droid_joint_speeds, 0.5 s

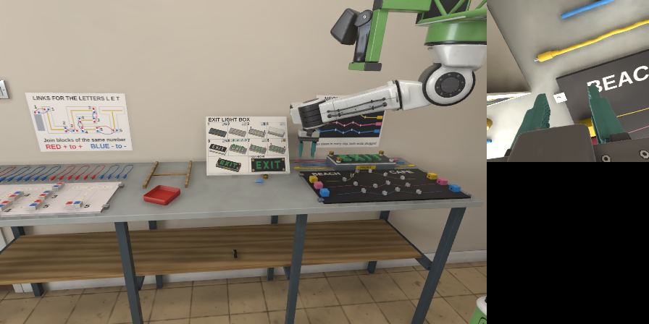R joints -61 70 89 74 -71 -85 -6, 841 187 102, 0 0 -100, -12 -99 0, 50. Torso joints 549. Base. Camera -380 633 537, 93 -10 -36, -10 -100 2

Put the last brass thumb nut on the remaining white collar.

[-0.32, 0.04, 0.00, -0.21, -0.06, 0.06, 0.45, 0.47, -0.001, 0.000, 0.000, 0.000]
